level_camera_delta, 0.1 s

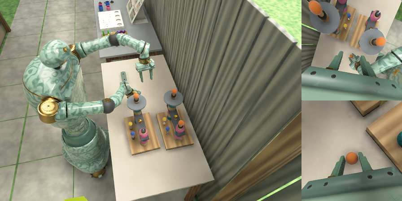R -87 1274 973, 49 87 -7, -15 0 -99, 41. L -26 934 913, 9 96 -25, -93 0 -36, 52. Base. Camera 1309, 0 79 62, 100 0 0

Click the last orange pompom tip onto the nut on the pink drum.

R501501500500500500480 B500500500
